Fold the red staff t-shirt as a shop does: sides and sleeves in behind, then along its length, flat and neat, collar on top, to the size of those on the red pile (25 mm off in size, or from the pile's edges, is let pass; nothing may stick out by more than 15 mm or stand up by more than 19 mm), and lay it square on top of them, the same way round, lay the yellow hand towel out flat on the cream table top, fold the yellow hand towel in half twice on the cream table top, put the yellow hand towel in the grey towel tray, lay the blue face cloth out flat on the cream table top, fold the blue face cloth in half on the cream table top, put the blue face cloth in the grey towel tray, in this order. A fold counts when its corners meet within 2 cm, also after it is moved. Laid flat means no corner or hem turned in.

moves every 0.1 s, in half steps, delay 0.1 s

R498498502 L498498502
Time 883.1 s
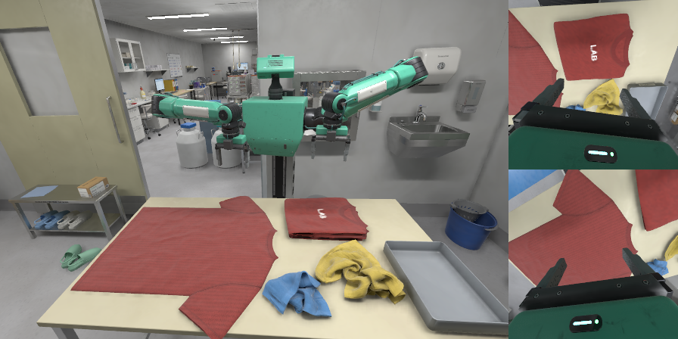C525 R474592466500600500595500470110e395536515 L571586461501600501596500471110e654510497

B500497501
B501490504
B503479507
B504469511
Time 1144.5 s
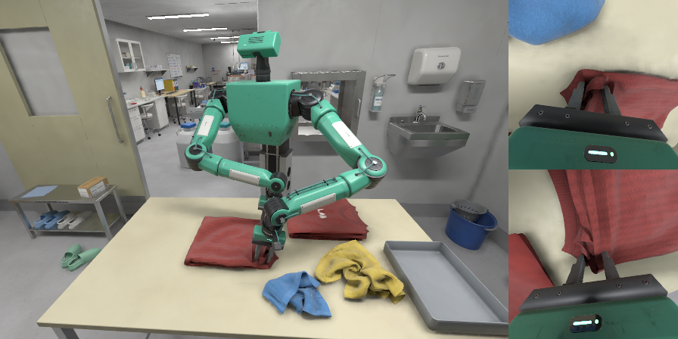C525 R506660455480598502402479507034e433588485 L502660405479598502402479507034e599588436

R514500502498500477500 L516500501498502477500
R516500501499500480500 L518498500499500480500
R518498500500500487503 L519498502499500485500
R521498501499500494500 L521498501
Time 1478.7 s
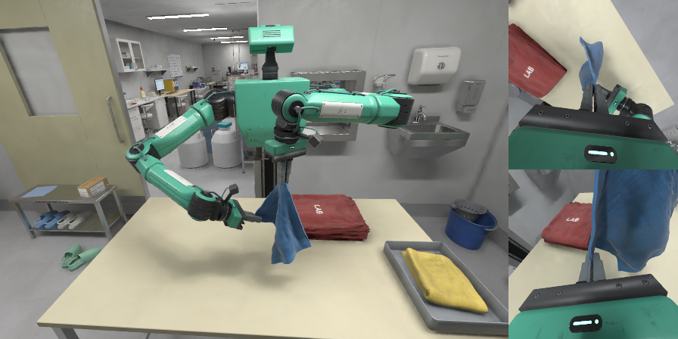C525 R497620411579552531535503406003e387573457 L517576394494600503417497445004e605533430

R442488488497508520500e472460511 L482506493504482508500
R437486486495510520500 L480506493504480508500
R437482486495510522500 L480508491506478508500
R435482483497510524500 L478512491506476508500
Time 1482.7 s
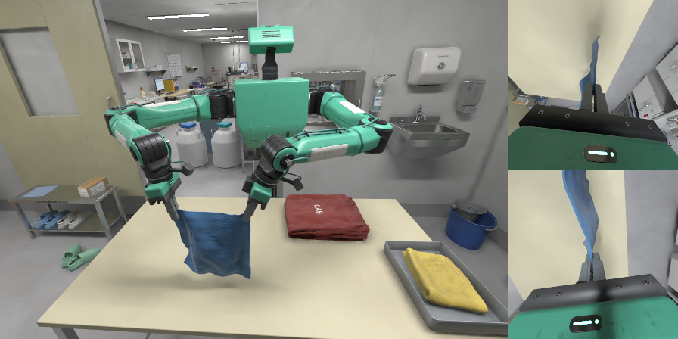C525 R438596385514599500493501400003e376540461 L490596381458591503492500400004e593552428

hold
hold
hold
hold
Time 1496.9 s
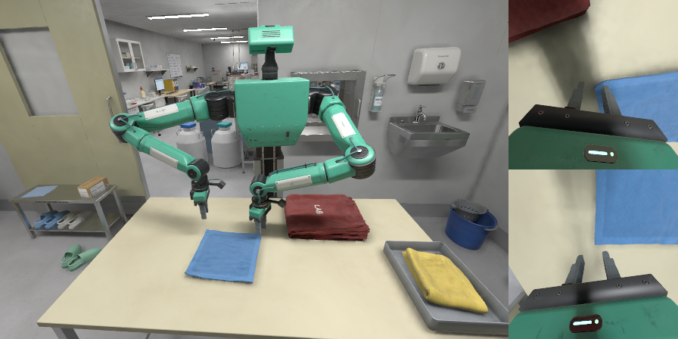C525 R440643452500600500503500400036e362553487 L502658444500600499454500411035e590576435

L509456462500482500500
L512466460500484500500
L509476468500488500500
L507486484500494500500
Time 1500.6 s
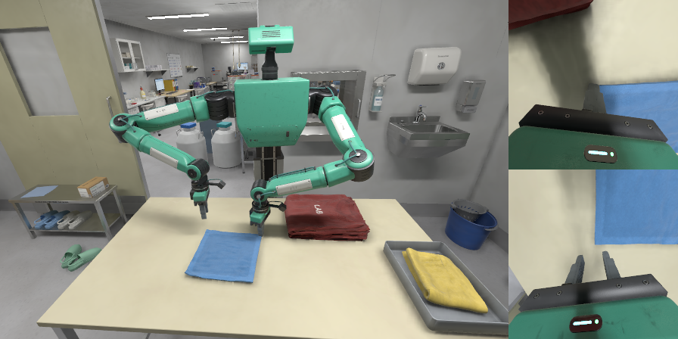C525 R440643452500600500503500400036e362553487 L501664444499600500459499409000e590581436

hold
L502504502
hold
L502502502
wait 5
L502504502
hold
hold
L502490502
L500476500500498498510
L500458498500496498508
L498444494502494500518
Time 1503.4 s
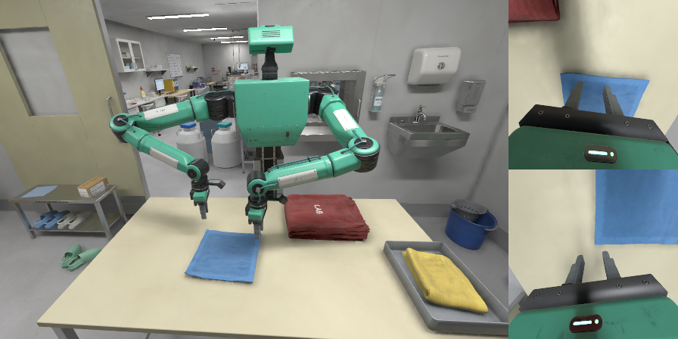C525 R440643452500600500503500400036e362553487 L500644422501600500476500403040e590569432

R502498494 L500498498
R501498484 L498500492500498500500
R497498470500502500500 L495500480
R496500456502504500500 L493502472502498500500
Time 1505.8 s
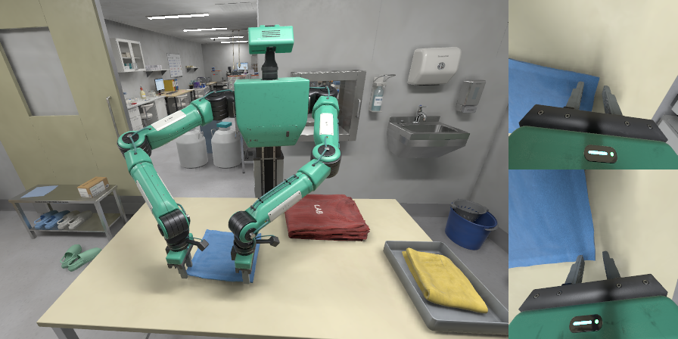C525 R434658392501600507487507401036e384563456 L489658385501600506486506401037e560576436

hold
R502500504 L502502502
R502506504 L502506502
R504510506 L502510504
R504512506 L502512504e488502504
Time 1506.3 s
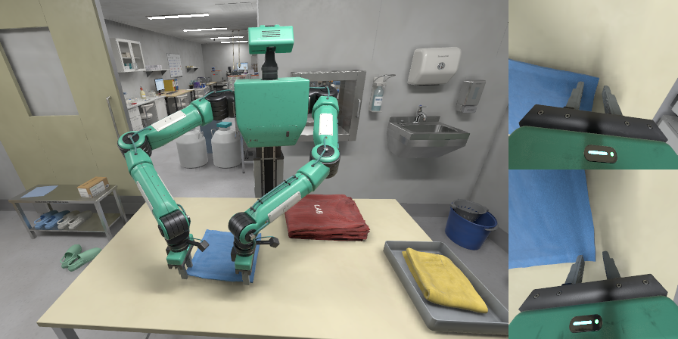C525 R434660392501600507487507401036e385564456 L489660385501600506486506401037e559576436

R504514506500502500500e508504492 L502514504e488500506
R502514506 L502512504
R502510506 L504510504
R504508506 L504508504
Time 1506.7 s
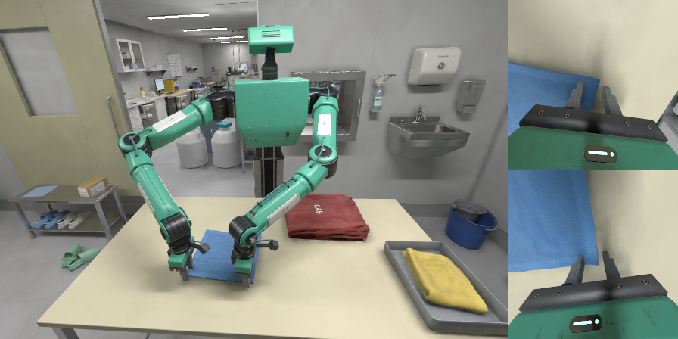C525 R434663393501600507486508401036e385564455 L489663386501600506486506401037e558577437

L502502502500500502500
R502500502
hold
hold
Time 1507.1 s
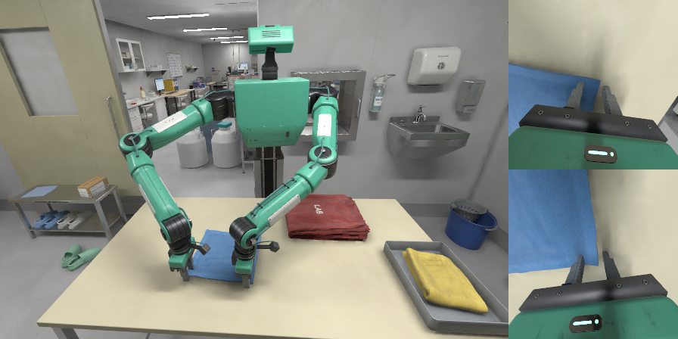C525 R434664393501600507486508401036e385565455 L489664386500600506486506401037e558577437

L502500502
R502502502 L502502502
L502502504
R502504502 L502502504
L502504502
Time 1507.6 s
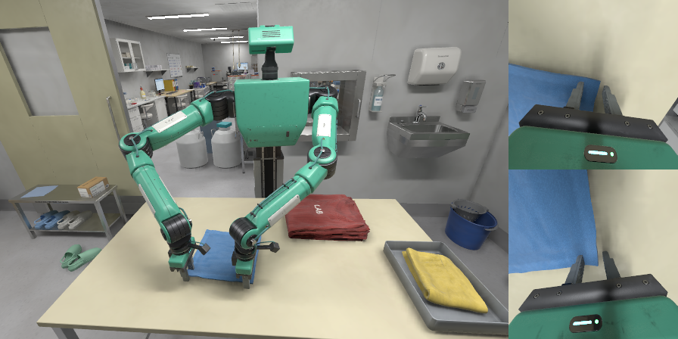C525 R434664393501600507486507401036e385565455 L489664386500600506486506401037e557578437

hold
hold
L502504502
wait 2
R502504504500500500497 L504504504500500500496
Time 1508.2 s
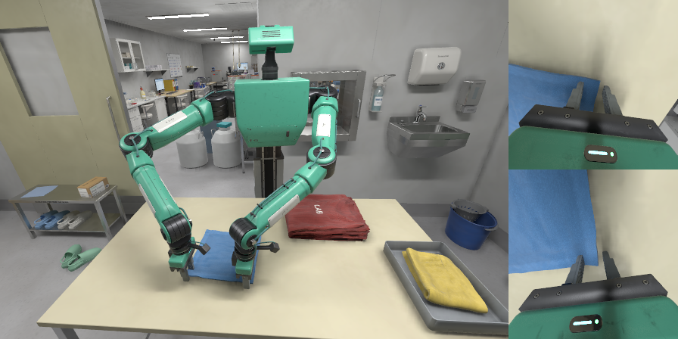C525 R434664393501600507486507401036e386565455 L489665386500600507486507401037e557578438

R502504506
R502502506502500500496 L504502506500500500496
R504502508 L504502508502500500500
R504502508502500500495 L504504508502500498494
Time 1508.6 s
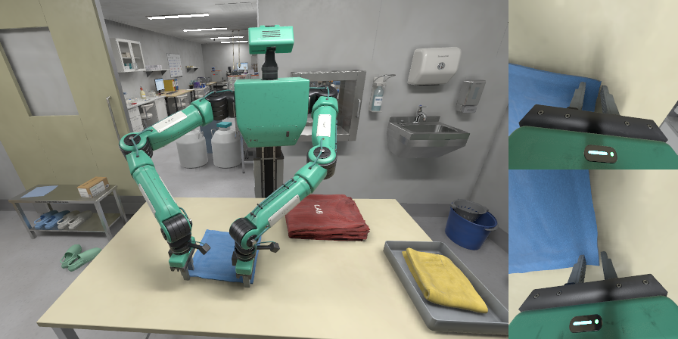C525 R435664394501600508486508401029e385565455 L489665386500600507486507401029e557578437

L502502508502500498500
R502502508504500500496 L502502508504500500497
R502502508 L502502508
R502504508504500500496 L504502508504500500494
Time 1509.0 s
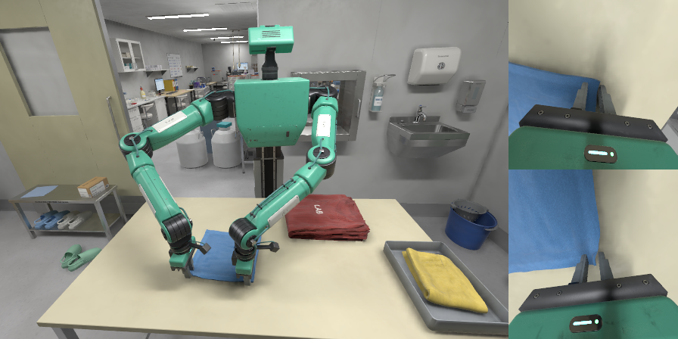C525 R435664395501599510485510402020e386565455 L489665387501599510486510401022e557578438

R502502508504500500500 L504504510504500500500
R502502508504500500496 L504504508504500498497
R502502508506500498500 L502502508506500498500
R502504508506500498494 L502502508504500500494
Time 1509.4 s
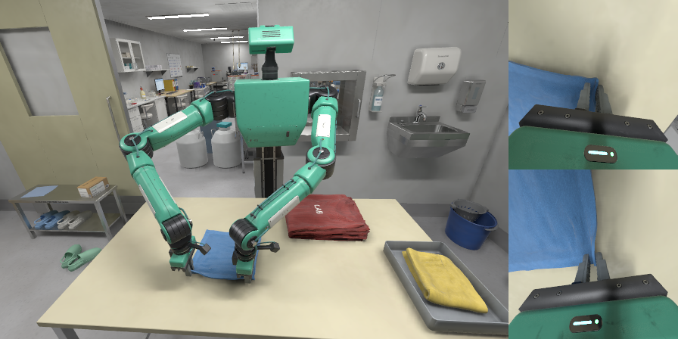C525 R435664395502599512485512402013e386565455 L489665388501599513486513402013e556578438

R502504508506500500494 L504502510502500500494
R502504508
R500504506502498500500
hold
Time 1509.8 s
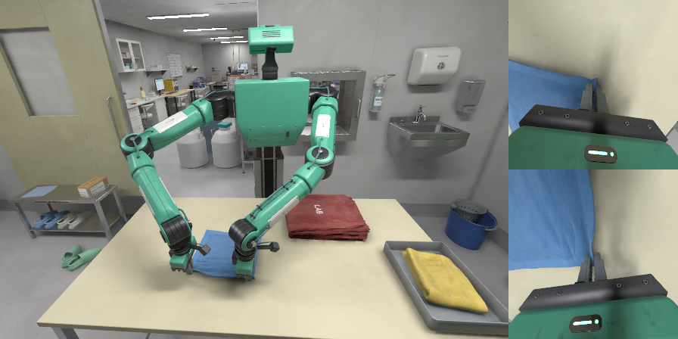C525 R435664396502599516485516402006e387566454 L489664389502599515486515402005e555578438

R500502504
hold
hold
R500504504
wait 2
R500500504 L502500504
R500498504 L502498506
R500492506498500502500 L502492506498500500500
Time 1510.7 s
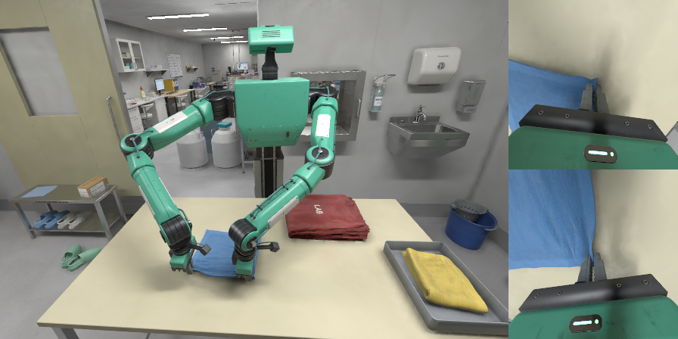C525 R435663397502599517486517402005e387566454 L489664389502599515486515402005e555578438

R500486508496500502500 L504486508
R502478510494500500500 L504478510496500502500
R504474512494500500500 L504472512496502502500
R503470514494500502500 L505470516496502500500
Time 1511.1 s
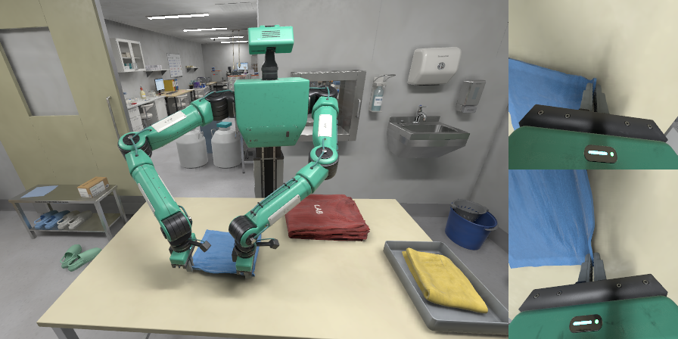C525 R435661398502599514486514402004e384564456 L489662390502599513486513402004e560578437

R503468518494500502500 L505470520494500500500
R503468522494500502500 L505468522494500502500
R505470524494500502500 L505470524494500502500
R505472526494500502500 L505472526494500502500
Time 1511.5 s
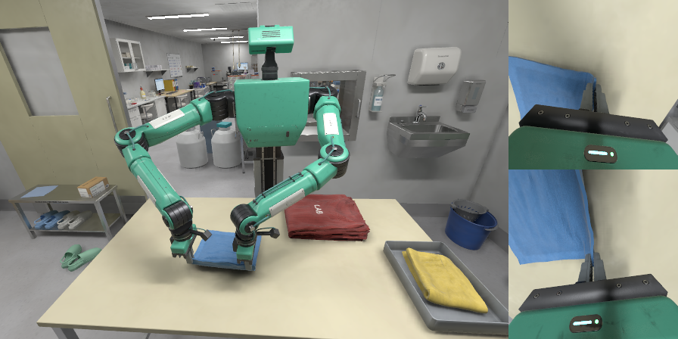C525 R436655401501600509486510401004e380560459 L490655394501600509486509401004e567575434

R505474528494500500500 L505474528494500502500
R503474528494500500500 L507474528494500500500e522484493
R505474528494500500500 L507474530496500500500
R505476528494500502500 L507476530496500502500
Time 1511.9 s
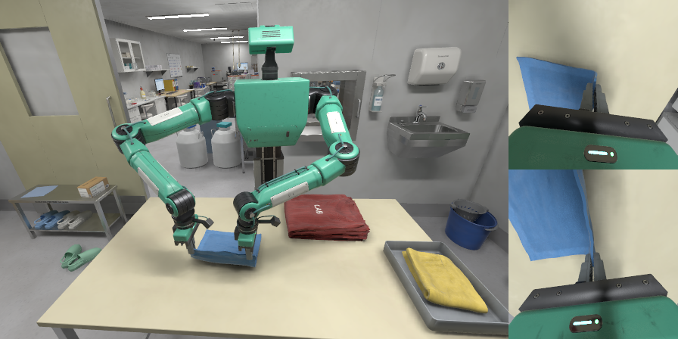C525 R436649407501600505486505401004e375558464 L491650400501600504486504401004e574572432

R505478530494500502500 L507478532494500502500
R505478530494500502500 L507478530494500500500
R505478532494500502500 L507480532494500500500
R505480532494500502500 L507482532492500502500
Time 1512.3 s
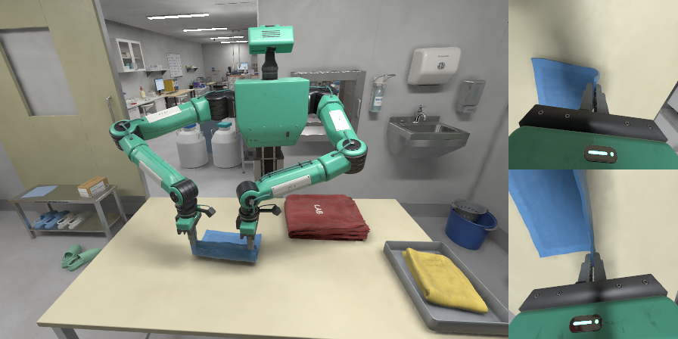C525 R437644413500600500486500401004e372555469 L492645406500600500486500401004e580570431

R505482532492500500500 L507482532492500502500
R507486534492500500500 L507486534494500500500
R507492536494500502500 L507494536494500500500
R505502534494500502500 L507502534492500502500e512500500
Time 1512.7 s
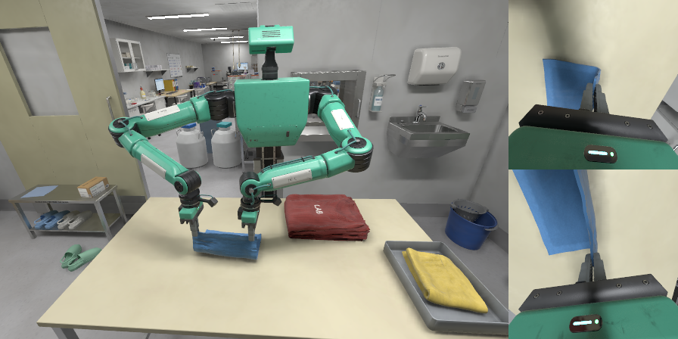C525 R438641420499600494486494401004e368554474 L493642413499600494486494401004e584568431

R505508532492500502500 L507510534492500502500e508500500
R505514532492500502500 L507514532494500500500
R505518530494500502500 L507518530494500500500
R505520528494500500500e500504504 L507522530494500502500
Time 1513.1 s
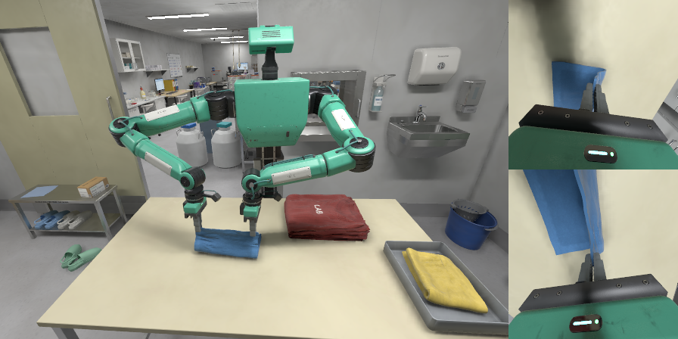C525 R439643427498599489486488402004e367555478 L494643420498599488486488402004e586569431

R505522530494500500500 L507522528494500502500
R505520528492502502500 L507522528492500502500
R505520528492502502500 L507522528492500500500
R505520528494500502500 L507522528494500500500
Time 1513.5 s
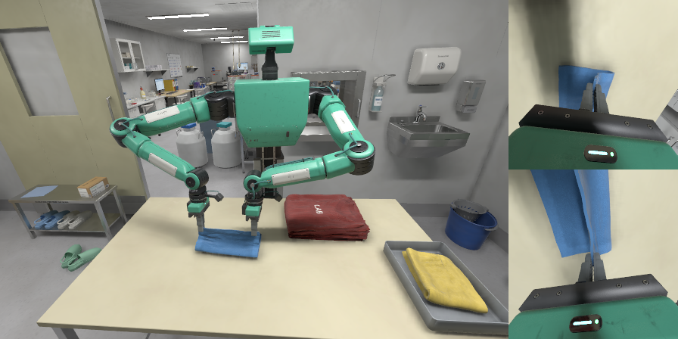C525 R440648433498599484486483402004e366556480 L495649426497599483486483402004e587572433

R505520528494500502500 L505520528494500502500
R505520524494500500500 L505518524494500502500
R505518522494500500500 L505518522494500500500
R503514518 L505516518496500500500
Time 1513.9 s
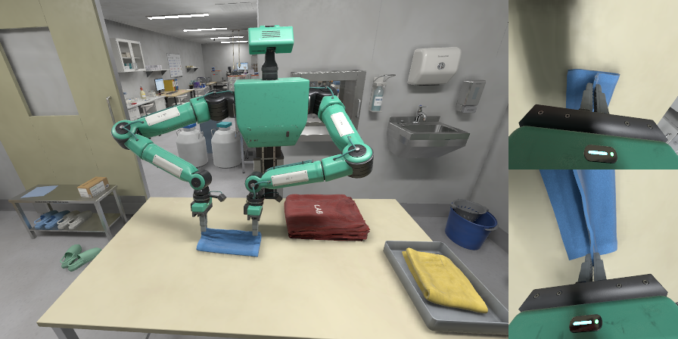C525 R441653438497598479486479403004e366559482 L496653432496598479486478403004e587576434

R504510512498500502500 L503512514496500500500
R502506508498500502500 L504506508
R502504506 L504504506
hold
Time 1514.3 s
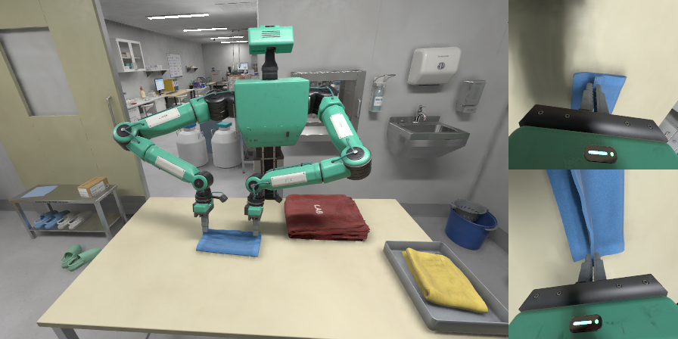C525 R441656441496597477486476404004e366561482 L496656435497597476486476404004e587578435

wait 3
R500498502
hold
R500498502
hold
hold
R502502506498500500500 L502504506498500500500
R504508510496500500500 L504508508496500502500
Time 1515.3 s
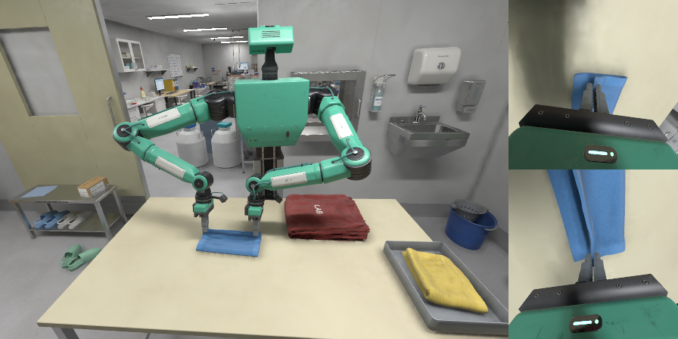C525 R441656441496597476486476404004e366561483 L496657435497597476486476404004e587579435

R505512514496500502500 L504510510494500502500
R505512514496500502500 L504512512494500500500
R506510512496500500500 L502512512494500500500
R506510512496500500500 L502510510
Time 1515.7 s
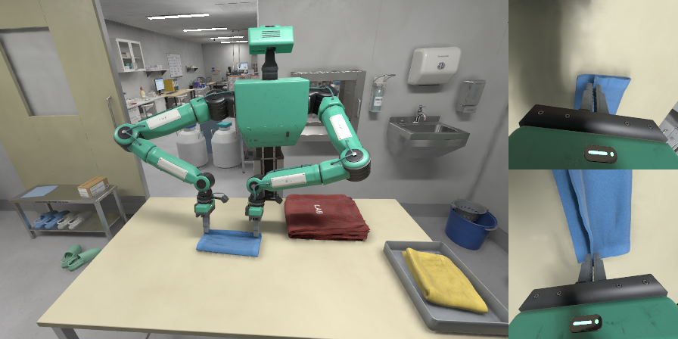C525 R442659443496596474486473405004e366563483 L497660437496596472486472405004e586581436

L502506506498500500500
hold
hold
R502500506506498500510 L502498506506500500510
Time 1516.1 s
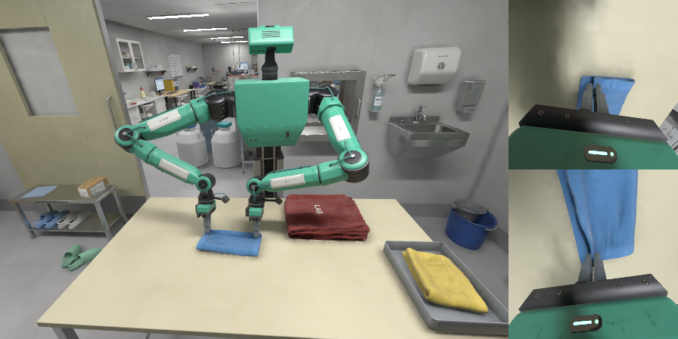C525 R442660444496596472486472405004e366564483 L497661438496596471486471405004e586582436

R502502510514498499516 L504500510512500498516
R502500510516500499500 L504500510516500499500
R504498508516500499506 L504500510518500499506e500494498
R504500512516500499500 L504502512518500497500
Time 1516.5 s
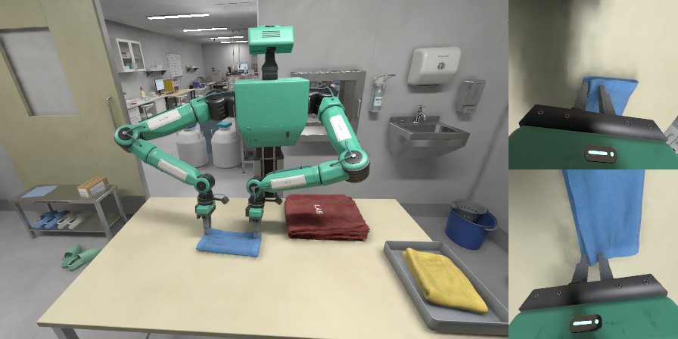C525 R442661446497598480487480403020e366563482 L497661439497598478486478403020e587582436

R504502512516500499500 L502502512516500497500
R501504514516500499500 L501502514516500499500
R501502514516500497500 L503502514516500499500
R503500518514500499500 L505502516514500499500
